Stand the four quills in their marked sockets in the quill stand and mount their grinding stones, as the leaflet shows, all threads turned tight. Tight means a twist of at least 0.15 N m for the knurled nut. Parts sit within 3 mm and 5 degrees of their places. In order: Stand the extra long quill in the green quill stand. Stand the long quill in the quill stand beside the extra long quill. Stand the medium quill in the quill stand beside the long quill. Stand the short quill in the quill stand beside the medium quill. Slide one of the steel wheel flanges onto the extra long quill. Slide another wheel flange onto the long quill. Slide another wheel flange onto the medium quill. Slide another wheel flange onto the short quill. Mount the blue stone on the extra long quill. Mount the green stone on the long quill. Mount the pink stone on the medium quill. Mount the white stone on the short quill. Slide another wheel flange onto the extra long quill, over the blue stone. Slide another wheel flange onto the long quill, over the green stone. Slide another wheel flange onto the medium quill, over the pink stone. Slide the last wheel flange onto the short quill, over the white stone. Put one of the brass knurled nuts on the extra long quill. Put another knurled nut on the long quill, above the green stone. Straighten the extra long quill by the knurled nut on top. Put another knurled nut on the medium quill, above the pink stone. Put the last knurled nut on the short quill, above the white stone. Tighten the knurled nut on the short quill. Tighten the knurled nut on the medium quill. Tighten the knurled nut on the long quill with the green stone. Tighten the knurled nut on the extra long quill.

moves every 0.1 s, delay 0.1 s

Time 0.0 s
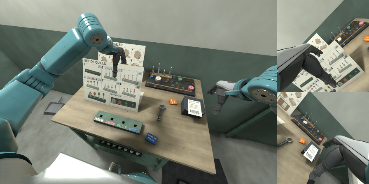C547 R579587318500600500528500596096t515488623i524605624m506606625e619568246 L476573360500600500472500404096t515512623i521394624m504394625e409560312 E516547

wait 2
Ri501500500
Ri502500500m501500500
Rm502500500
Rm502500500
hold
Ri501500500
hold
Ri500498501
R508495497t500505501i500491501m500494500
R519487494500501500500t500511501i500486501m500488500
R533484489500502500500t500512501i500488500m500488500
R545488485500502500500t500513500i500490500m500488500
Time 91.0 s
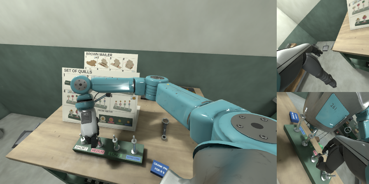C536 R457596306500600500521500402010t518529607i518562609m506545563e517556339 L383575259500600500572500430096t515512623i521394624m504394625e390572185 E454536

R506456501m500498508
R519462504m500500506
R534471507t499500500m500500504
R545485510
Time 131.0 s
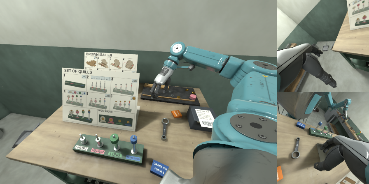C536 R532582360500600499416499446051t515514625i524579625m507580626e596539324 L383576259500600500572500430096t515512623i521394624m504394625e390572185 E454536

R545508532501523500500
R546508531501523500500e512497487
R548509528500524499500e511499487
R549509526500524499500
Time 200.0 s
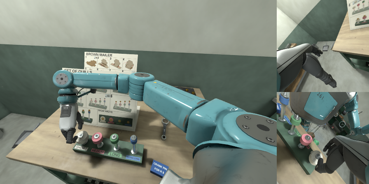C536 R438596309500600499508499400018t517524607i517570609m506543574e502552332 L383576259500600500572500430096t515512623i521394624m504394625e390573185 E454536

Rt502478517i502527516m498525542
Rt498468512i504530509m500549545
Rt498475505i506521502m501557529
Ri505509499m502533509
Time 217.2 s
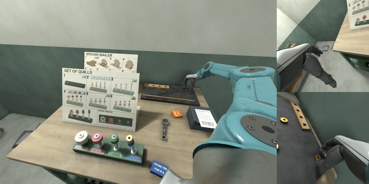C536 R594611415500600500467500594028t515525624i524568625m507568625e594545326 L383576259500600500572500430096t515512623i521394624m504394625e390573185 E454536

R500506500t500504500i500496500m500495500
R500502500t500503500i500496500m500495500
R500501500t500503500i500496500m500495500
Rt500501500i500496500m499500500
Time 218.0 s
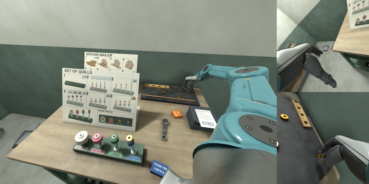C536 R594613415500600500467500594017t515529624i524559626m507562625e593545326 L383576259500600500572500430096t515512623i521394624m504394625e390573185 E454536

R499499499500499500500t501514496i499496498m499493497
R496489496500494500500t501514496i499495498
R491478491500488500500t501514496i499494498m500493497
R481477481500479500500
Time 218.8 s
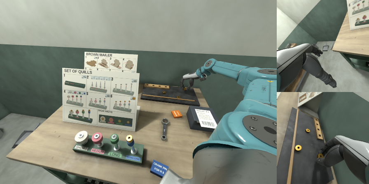C536 R580603402501600501428500569014t516531624i524559625m507561625e602543317 L383576259500600500572500430096t515512623i521394624m504394625e390573185 E454536

R462488464499468501500e505503493
R462488464499468500500
R462488463499467500500
R461488463499467501500
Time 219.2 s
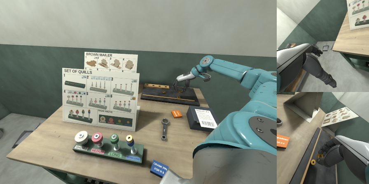C536 R564598387501600501404501529014t516531624i524559625m507561625e604544314 L383576259500600500572500430096t515512623i521394624m504394625e390573185 E454536

R461488464499467501500
R461488464499467500500
R462488463499468500500
R462488464499468500500
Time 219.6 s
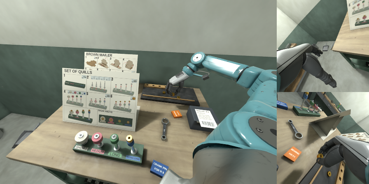C536 R550593374501600501401501487014t516531624i524559625m507561625e603543316 L383576259500600500572500430096t515512623i521394624m504394625e390573185 E454536

R461488464498467500500
R461488464498467500500
R462488464499468501500
R462488464499468501500
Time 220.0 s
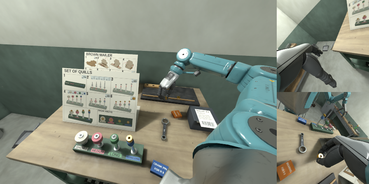C536 R532587356501600501422501438014t516531624i524559625m507561625e596542324 L383576259500600500572500430096t515512623i521394624m504394625e390573185 E454536

R462488464499468500500
R462488464500468500500
R462488464500468500500
R463488464499468500500e460492524
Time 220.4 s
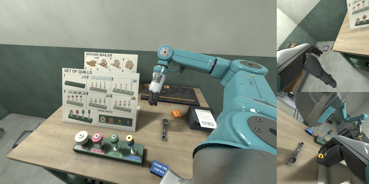C536 R516582341500600501459501409014t516531624i524559625m507561625e582540334 L383576259500600500572500430096t515512623i521394624m504394625e390573185 E454536

R463488465499468500500e453489523
R462487465499468500500e450487520
R462488464499468500500
R463488464500469500500
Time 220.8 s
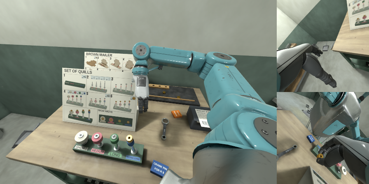C536 R500577326500600500506500400014t516531624i524559625m507561625e560535343 L383576259500600500572500430096t515512623i521394624m504394625e390573185 E454536

R463489464500469500500
R463492465500468500500
R465497467499468501500e435491495
R471508472499468501500
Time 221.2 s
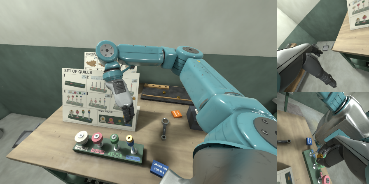C536 R486573312501600501545500411014t516531624i524559625m507561625e539533344 L383576259500600500572500430096t515512623i521394624m504394625e390573185 E454536

R478518479500470500500
R488524488500475500500
R496524496500482501500e483506495
R500515500500490501500e494500498
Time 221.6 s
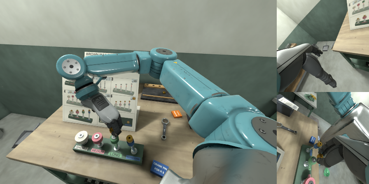C536 R477580303500600500581500441014t516531624i524559625m507561625e518535340 L383576259500600500572500430096t515512623i521394624m504394625e391573185 E454536

hold
hold
R500500500
hold
R500502501
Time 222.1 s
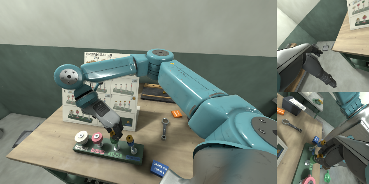C536 R477583303500600500584500446014t516531624i524559625m507561625e518534340 L383576259500600500572500430096t515512623i521394624m504394625e390573185 E454536

R500503502
hold
R500502500
R500504500
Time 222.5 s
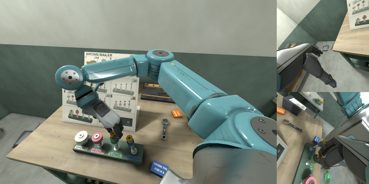C536 R477584303500600500584500445014t516531624i524559625m507561625e518535340 L383576259500600500572500430096t515512623i521394624m504394625e390573185 E454536

R500505500
R501505500
R501504500
R500502500
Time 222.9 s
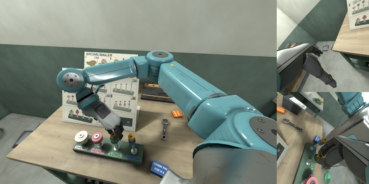C536 R477586303500600500584500445014t516531624i524559625m507561625e518536340 L383576259500600500572500430096t515512623i521394624m504394625e390573185 E454536

hold
hold
hold
hold
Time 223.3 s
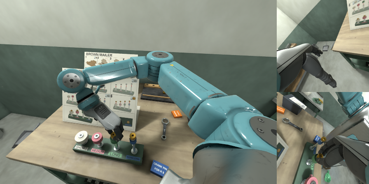C536 R477586303500600500584500445014t516531624i524559625m507561625e518536340 L383576259500600500572500430096t515512623i521394624m504394625e390573185 E454536

hold
hold
hold
hold
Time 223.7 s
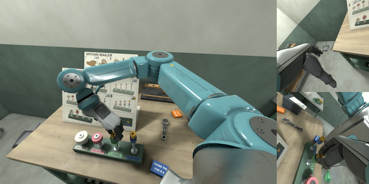C536 R477586303500600500584500445014t516531624i524559625m507561625e518536340 L383576259500600500572500430096t515512623i521394624m504394625e390573185 E454536

hold
hold
hold
hold
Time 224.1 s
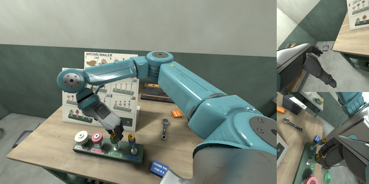C536 R477586303500600500584500445014t516531624i524559625m507561625e518536340 L383576259500600500572500430096t515512623i521394624m504394625e390573185 E454536

R500500500500506500500t501515495i499494498m499492497
R500501500500515500500t501517495i499493498
R500501500500529500500m499491497e520500506
R500501500500541500500t502517495
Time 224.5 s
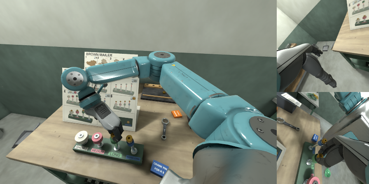C536 R477586303500600500570500428013t515532624i524559625m506561625e522536342 L383576259500600500572500430096t515512623i521394624m504394625e390573185 E454536

R500501501500548500500
R500501501499549500500i498493497e543500507
R500501500500549500500
R500501500500548500500
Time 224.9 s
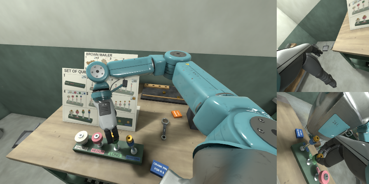C536 R477586303500600501506501400013t515532624i524559625m506561626e539536345 L383576259500600500572500430096t515512623i521394624m504394625e390573185 E454536

R500501500500548501500e546498499
R500501501500549501500
R501501501499549500500
R501501500499548500500
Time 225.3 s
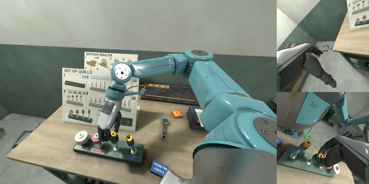C536 R477586304500600500440501420013t515532624i524559625m506561626e557535344 L383576259500600500572500430096t515512623i521394624m504394625e390573185 E454536

R500501500500546501500e527493493
R500501500500543501500
R500501500500529501500
R500501500499513500500
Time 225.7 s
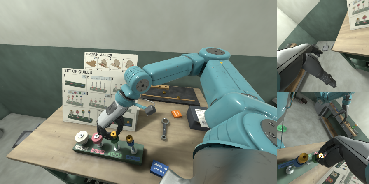C536 R477586303500600500406500466013t515532624i524559625m506561626e565534342 L383576259500600500572500430096t515512623i521394624m504394625e390573185 E454536

hold
R500501500500500500500
hold
Rt502514495i499494498m500492496
R500501500500499500500t501506498i500497499m500496498
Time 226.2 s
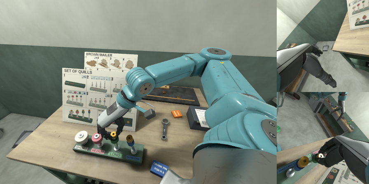C536 R476586303499600500405499469013t515532624i524559625m506561626e565534341 L383576259500600500572500430096t515512623i521394624m504394625e390573185 E454536

R501501500500498499500t500499500i500501500m500501500
R501500500500498499500
R500498501500498500500t500499500i500502500m500502500
R500488501t500498500i500502500m500502500
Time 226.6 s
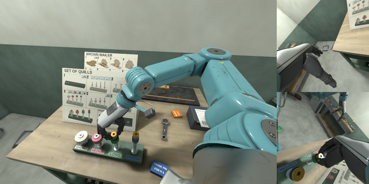C536 R477586303500600500406500467017t515530624i524560625m506562626e565533341 L383576259500600500572500430096t515512623i521394624m504394625e390573185 E454536

R500474500500499500500t500496500i500505500m500505500
R500465499500494500500t500491500i500511500m500510500
R501462499500486500500
R510467496500478500500t500495500
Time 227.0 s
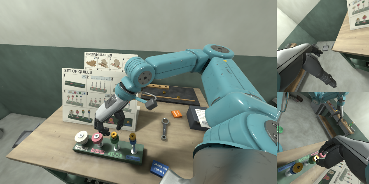C536 R477575303500600500408500460031t515524624i524568625m506570625e565530341 L383576259500600500572500430096t515512623i521394624m504394625e390573185 E454536

R521476491500472499500
R528492488500470500500e508501496
R531509488500470500500
R525521490500471499500
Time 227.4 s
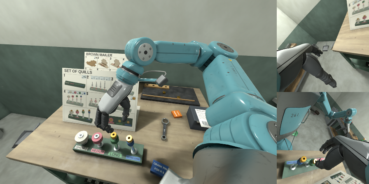C536 R486567300499600501431500428037t515521624i524572625m506573625e569530340 L383576259500600500572500430096t515512623i521394624m504394625e390573185 E454536

R515528494500473499500
R506529497500482499500
R502526499
R501516500500499500500
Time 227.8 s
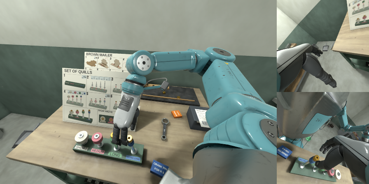C536 R492579297500600500457500410037t515521624i524572625m506573625e567535341 L383576259500600500572500430096t515512623i521394624m504394625e391573185 E454536

R501507500
hold
hold
Rt500502500m500498500
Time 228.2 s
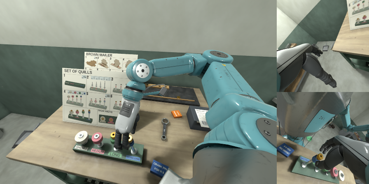C536 R492582297500600500457500410037t515521624i524572625m506573625e567536341 L383576259500600500572500430096t515512623i521394624m504394625e390573185 E454536

Rt500505500i500497501m500495500
Rm500495500
Rt500504500i500496500m500495500
Rt500504500i500494500m500495500
Ri500494500m500495500
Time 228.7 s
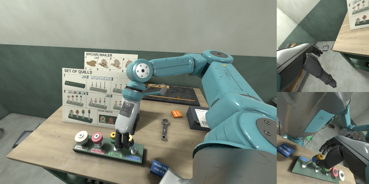C536 R492581297500600500457500410027t515526624i524568625m506567626e567536341 L383576259500600500572500430096t515512623i521394624m504394625e390573185 E454536

Rt500504500i500495500m500494500
Rt500504500i500494500m500494500
Rt500504500i500494500m500494500
Rt500499500i500494500m500500499
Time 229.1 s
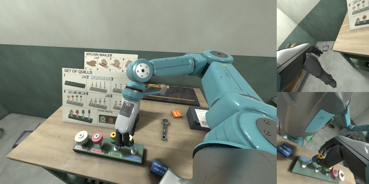C536 R492581297500600500457500410017t515529624i524561626m507561626e567536341 L383576259500600500572500430096t515512623i521394624m504394625e390573185 E454536

Rt500501500i500497500m500498499
Rt500506499i499498499m500497499
Rt501510498i499498499m500495499
Rt501508498m500496499
hold
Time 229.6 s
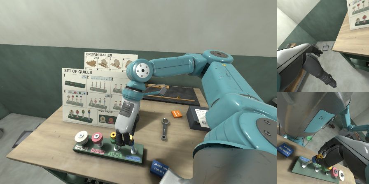C536 R492581297500600500457500410015t516529624i524559626m507560626e567536341 L383576259500600500572500430096t515512623i521394624m504394625e390573185 E454536

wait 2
R501500501
R503499503
R505499504
R505500504
R505500503
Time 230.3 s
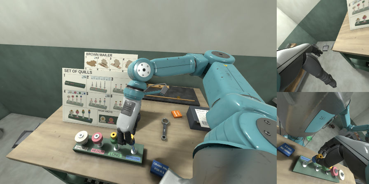C536 R493581298500600500457500410015t516529624i524559626m507560626e569536340 L383576259500600500572500430096t515512623i521394624m504394625e390573185 E454536

R504499503
R504499503
R503500503
R502501501
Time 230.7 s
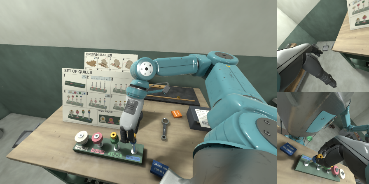C536 R495581300500600500457500410015t516529624i524559626m507560626e571537339 L383576259500600500572500430096t515512623i521394624m504394625e390573185 E454536

R501502500t499506498m499496498
R500502500
hold
Rt499508499
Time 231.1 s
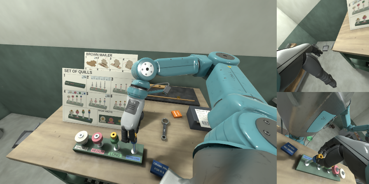C536 R495582300500600500457500410015t515529624i524559626m506559625e572537339 L383576259500600500572500430096t515512623i521394624m504394625e390573185 E454536

Rt500509498i500497499
Rm500496499
Rt500508498
R500501501500499500500t500503499i499499499m500498499
R500501500500498500500t500499500i499500500m500500499
R500501500500498500500t500499500i500501500m500501500
R500499500500498500500t500498500i500502500m500502500
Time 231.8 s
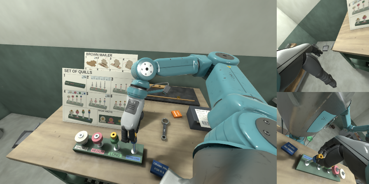C536 R495582300500600500459500409016t516528624i524559626m506560625e571537340 L383576259500600500572500430096t515512623i521394624m504394625e390573185 E454536

R500488501t500498500i500503500m500503500
R500474501t500496500i500504500m500504500e499490500
R506469510t500496500i500508500m500507500e506488497
R513473522t500498500
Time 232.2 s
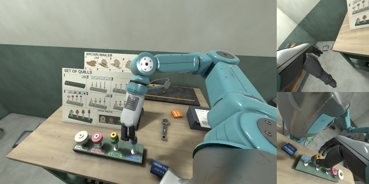C536 R496574300499600500460500408023t515525625i524563626m506564625e572533339 L383576259500600500572500430096t515512623i521394624m504394625e390573185 E454536

R519485534
R523498541t500501500
R525508544
R526512545
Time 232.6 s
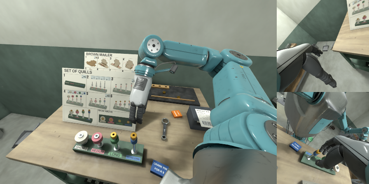C536 R504570315499600500460499408030t515524624i524569626m506569625e581536335 L383576259500600500572500430096t515512623i521394624m504394625e390573185 E454536

R527513546
R527514546
R528514544501506499500
R529514543501514499500
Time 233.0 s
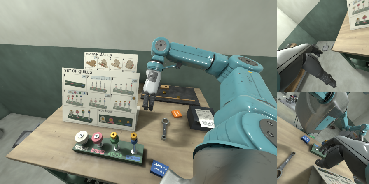C536 R514574332499600499460499408029t515525624i524569626m506569625e585539332 L383576259500600500572500430096t515512623i521394624m504394625e390573185 E454536

R531514543501520499500
R532514542501523499500
R533514541501524499500
R535514539501524499500
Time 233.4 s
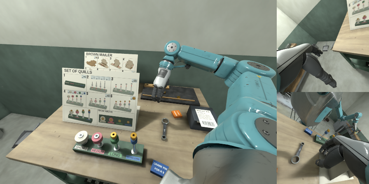C536 R529581352500600500434499425029t515525624i524569626m506569625e594541326 L383576259500600500572500430096t515512623i521394624m504394625e390573185 E454536

R536513538500525500500
R537513537500525500500
R537513536501525499500
R538513535501524499500
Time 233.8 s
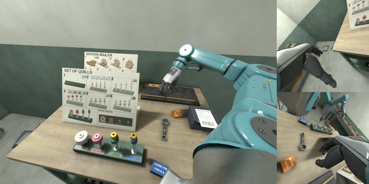C536 R544586368499600499412499453029t515525624i524569626m506569625e598542322 L383576259500600500572500430096t515512623i521394624m504394625e390573185 E454536

R538513534501524500500e503504497 Le501500500
R538514534501525500500
R535517532501525499500
R532520528500524499500
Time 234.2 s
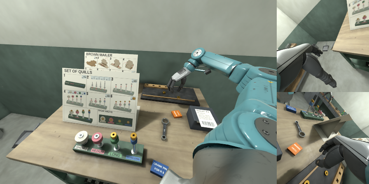C536 R558591381499600500401499483029t515525624i524569626m506569625e598543321 L383576259500600500572500430096t515512623i521394624m504394625e390573185 E454536

R525524523500524499500
R519528518501525499500
R511529510501522500500
R504527504501517500500
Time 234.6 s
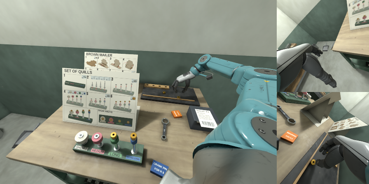C536 R570602391500600499402500519029t515525624i524569626m506569625e598544321 L383576259500600500572500430096t515512623i521394624m504394625e391573185 E454536

R500518501501510500500
R500508500
hold
hold
